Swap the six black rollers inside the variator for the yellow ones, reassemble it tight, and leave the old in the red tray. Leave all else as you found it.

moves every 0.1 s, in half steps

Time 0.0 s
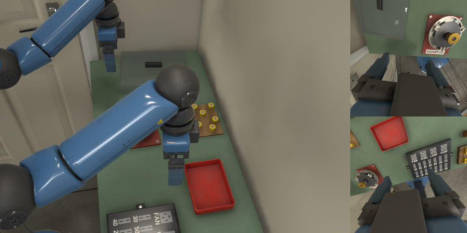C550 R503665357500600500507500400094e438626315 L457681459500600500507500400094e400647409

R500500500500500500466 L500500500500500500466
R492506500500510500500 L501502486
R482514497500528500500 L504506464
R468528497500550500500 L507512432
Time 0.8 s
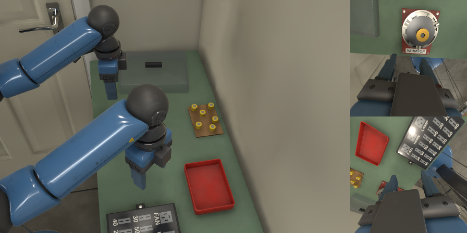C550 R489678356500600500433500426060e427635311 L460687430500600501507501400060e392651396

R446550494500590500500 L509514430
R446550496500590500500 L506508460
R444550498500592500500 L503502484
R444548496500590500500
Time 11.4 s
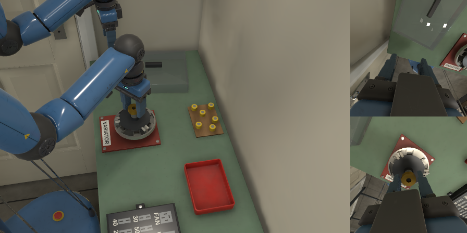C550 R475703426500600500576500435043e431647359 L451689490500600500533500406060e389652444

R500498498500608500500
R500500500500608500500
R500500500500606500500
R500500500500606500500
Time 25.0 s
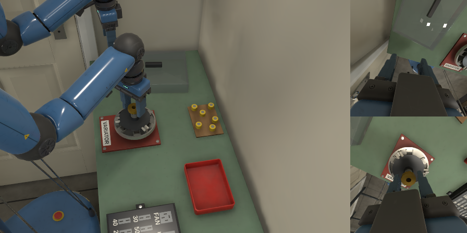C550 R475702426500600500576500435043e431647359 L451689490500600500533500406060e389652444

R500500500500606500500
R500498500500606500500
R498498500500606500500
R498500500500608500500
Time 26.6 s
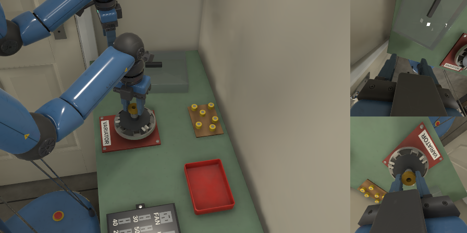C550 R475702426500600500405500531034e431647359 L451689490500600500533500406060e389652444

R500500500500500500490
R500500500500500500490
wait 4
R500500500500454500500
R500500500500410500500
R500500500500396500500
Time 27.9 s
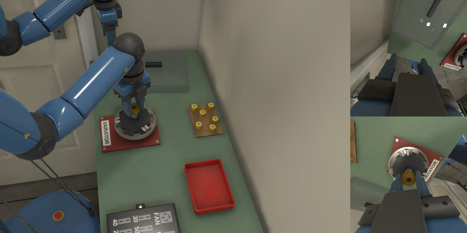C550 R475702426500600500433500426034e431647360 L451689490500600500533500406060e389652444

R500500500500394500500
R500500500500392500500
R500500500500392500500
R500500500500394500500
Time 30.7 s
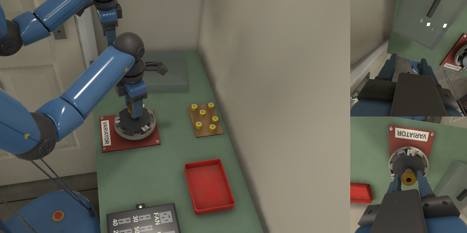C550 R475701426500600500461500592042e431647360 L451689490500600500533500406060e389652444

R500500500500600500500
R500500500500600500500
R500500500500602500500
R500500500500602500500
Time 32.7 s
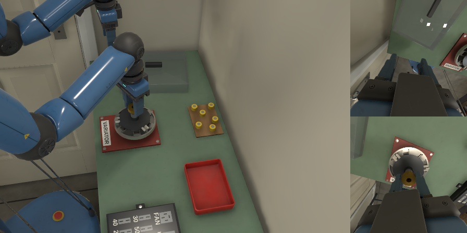C550 R475701426500600500568500427035e431647359 L451689491500600500533500406060e389652444

R500500498500422500500
R500500498500406500500
R500500498500402500500
R500500498500402500500
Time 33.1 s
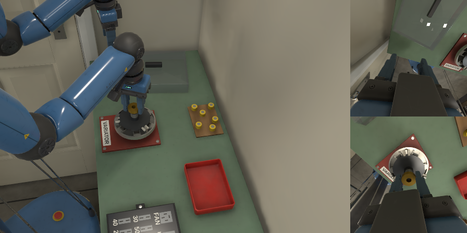C550 R475701426500600500599500485035e431647359 L451689491500600500533500406060e389652444

R500500498500402500500
R500500498500402500500
R500500498500402500500
R500500498500402500500
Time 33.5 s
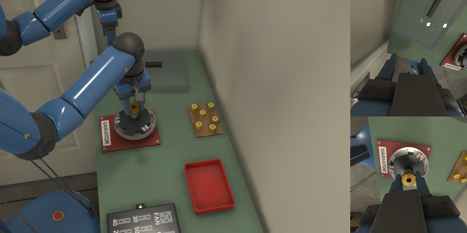C550 R474701426500600500583500556035e431647359 L451689491500600500533500406060e389652444

R500500498500402500500
R500500498500402500500
R502498498500402498500
R502498498500402498500
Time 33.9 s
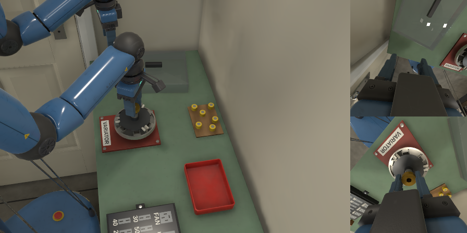C550 R474701426500600500522500598035e431647359 L451689491500600500533500406060e389652444

R502496498500402500500
R500494500500402500500
R500492500500408500500
R500494500500444500500
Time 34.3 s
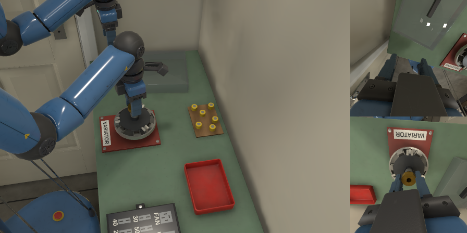C550 R475700426500600500451500587035e431647360 L451689490500600500533500406060e389652444

hold
hold
hold
R500500500
R500498500
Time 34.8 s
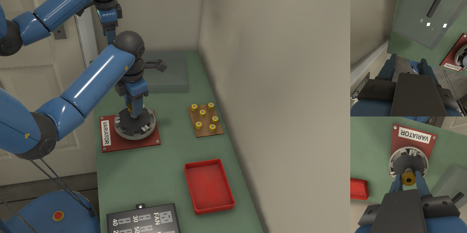C550 R475700426500600500444500583035e431647360 L451689490500600500533500406060e389652444

R500488500
R500478500
R502470498500502500500
R506470496500510500500
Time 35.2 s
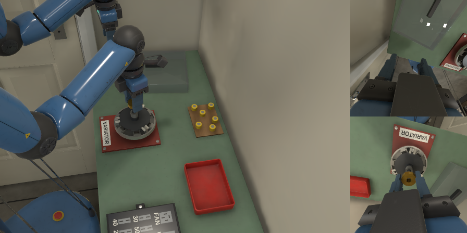C550 R475695426500600500446500584035e431647360 L451689490500600500533500406060e389652444

R518490491500534500500
R533516483500560500500
R545532476500578500500
R551538472500590500500
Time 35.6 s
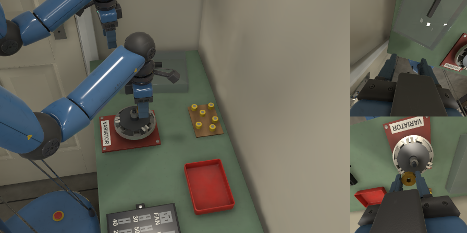C550 R483699422499600500492500600035e433646359 L451689490500600500533500406060e389652444

R551540472500594498500
R551540472500596498500
R551540472500596500500
R551540472500596500500
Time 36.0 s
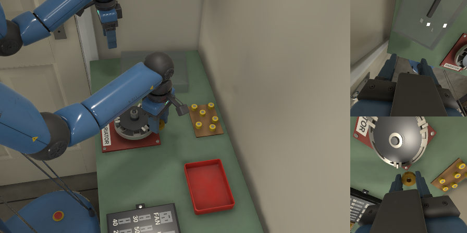C550 R495709416499600500561500579035e438645359 L451689490500600500533500406060e389652444

R551540472500594500500
R549540472498590500500
R539534480498572498500
R527530487500548498500
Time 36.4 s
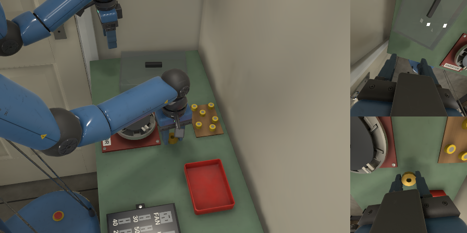C550 R504718410500600500595500530035e444643360 L451689490500600500533500406060e389652444

R512528493500526500500
R504528496500510500500
R500528500
R500524500
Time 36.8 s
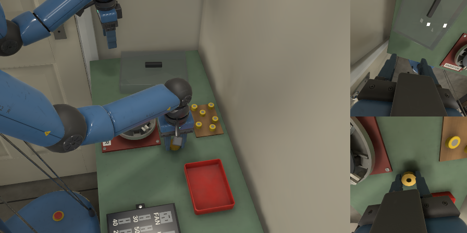C550 R505724410500600500597500523035e447642361 L451689490500600500533500406060e389652444

R500514500
hold
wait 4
R498498500
hold
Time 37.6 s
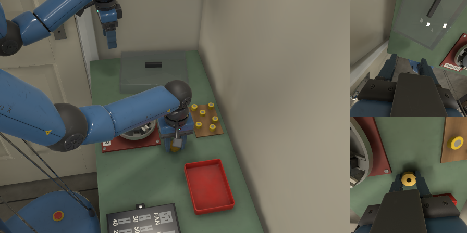C550 R505725410500600500597500523035e447641361 L451689490500600500533500406060e389652444

hold
R500500500500500500511
hold
hold
hold
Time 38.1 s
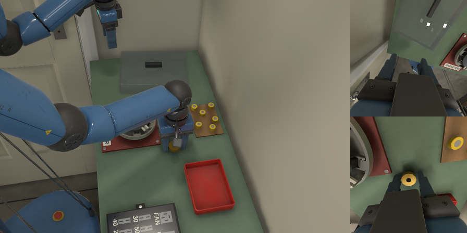C550 R505725410500600500597500523046e447641361 L451689490500600500533500406060e389652444

R498496500
R498478500
R498458500500502500500
R488442507500510500500
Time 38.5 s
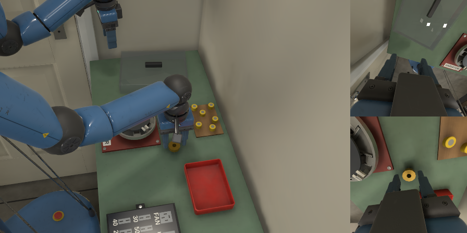C550 R505719410500600500598500521046e446642360 L451689490500600500533500406060e389652444

R469432515500522500486
R445438528500540500500
R424446541500556500500
R414448546500564500500
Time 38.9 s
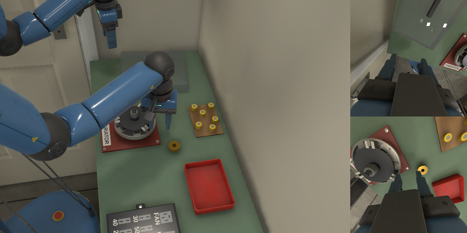C550 R492705417501600500599499487032e438646358 L451689490500600500533500406060e389652444

R412450546500566502500
R422460541500558502500
R439472531500546502500
R461496520500532502500
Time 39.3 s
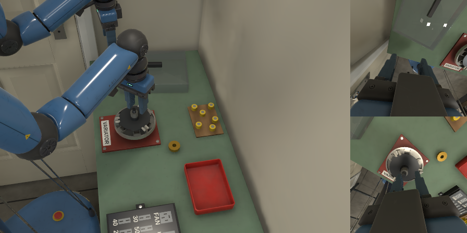C550 R476698425500600500586500449032e432647359 L451689490500600500533500406060e389652444

R477516511500518502500
R490528506
R498530502
R500530500
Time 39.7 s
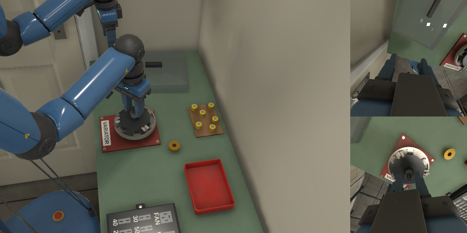C550 R475704426500600500584500445032e431647360 L451689490500600500533500406060e389652444

R500528500502500500468
R500516500
hold
hold
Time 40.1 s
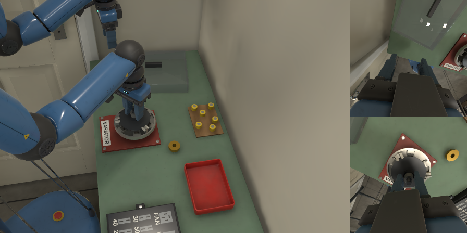C550 R475707426500600500584501445022e431647359 L451689490500600500533500406060e389652444

hold
hold
R500496500
R500482500
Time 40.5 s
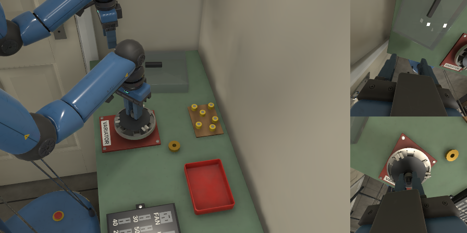C550 R475706426500600500584501445019e431647359 L451689490500600500533500406060e389652444

R500466500
R498458500
R498458498
R498462496
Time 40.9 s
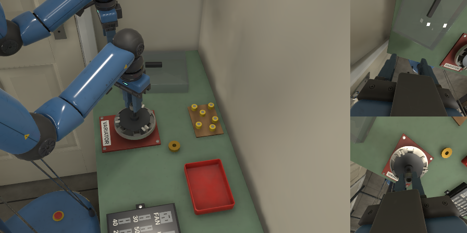C550 R474697426500600501584501445019e431647359 L451689490500600500533500406060e389652444

R496472492
R489500475
R482530453
R475554431
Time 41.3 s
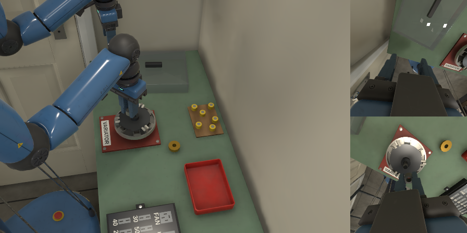C550 R472700419500600500584501445019e428649354 L451689491500600500533500406060e389652444

R468568416
R464572412
R468568418
R477554441498500498500
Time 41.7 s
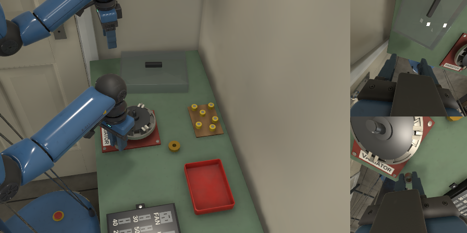C550 R464715400500600500584501445019e417653338 L451689490500600500533500406060e389652444

R485542467
R495534486
R498532494
R500528498
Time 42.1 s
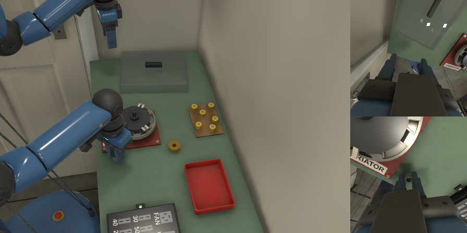C550 R463723397500600500584500445019e415653335 L451689491500600500533500406060e389652444

R500524500
R500514500
hold
hold
R500500500500500500513
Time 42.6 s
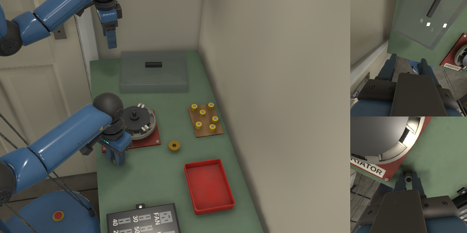C550 R463725397500600500584500445019e415653335 L451689490500600500533500406060e389652444

hold
hold
hold
R500494500
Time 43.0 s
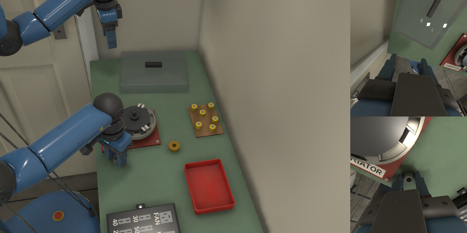C550 R463726397500600500584500445032e415653335 L451689490500600500533500406060e389652444

R500474500
R500452504500500500508
R509438524
R520434549
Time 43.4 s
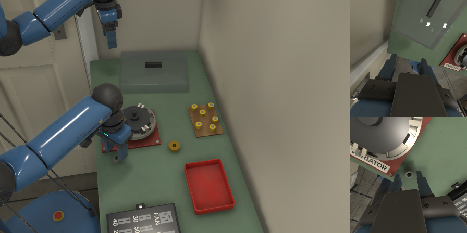C550 R464716399501600500584500445040e415653336 L451689490500600500533500406060e389652444

R530442579
R538452600
R538460596
R532470582
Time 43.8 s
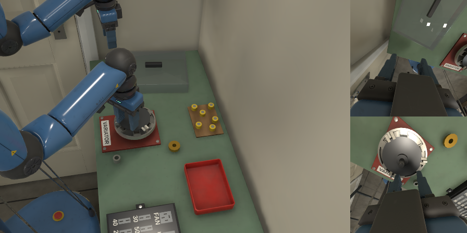C550 R471705419500600500584499445040e427650353 L451689491500600500533500406060e389652444

R522494551
R509518522502500500500
R502530506
R500530500502500500460
